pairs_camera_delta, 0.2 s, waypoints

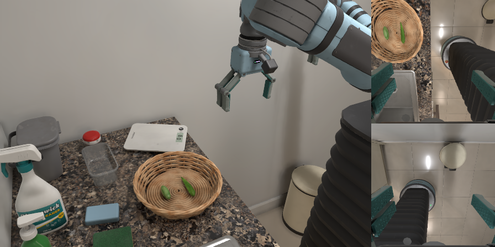R 565 -256 1243, 0 84 55, 91 -23 35, 120. L 153 -55 786, 0 84 55, 91 -23 35, 120. Camera 686, 0 -84 -55

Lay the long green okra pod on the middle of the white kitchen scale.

noop
